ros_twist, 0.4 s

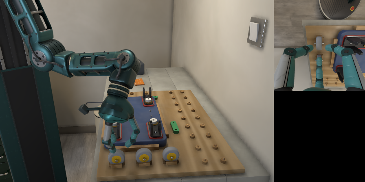R 406 160 897, 0 0 -100, -46 89 0, 40, tips 0 -28 152, 24 14 152, -24 14 152. Base. Camera 922 -137 1323, -75 53 -40, 59 81 -1

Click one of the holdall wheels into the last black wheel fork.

twist: {linear: {x: 0.001, y: 0.000, z: -0.017}, angular: {x: 0.00, y: 0.00, z: 0.00}}
gripper: {position: 0.040}
thumb: {thumb_x: 0.000, thumb_y: 0.000, thumb_z: 0.000}
index: {index_x: 0.000, index_y: 0.000, index_z: 0.000}
middle: {middle_x: 0.000, middle_y: 0.000, middle_z: 0.000}
cmd_vel: {linear: {x: 0.000, y: 0.000}, angular: {z: 0.000}}
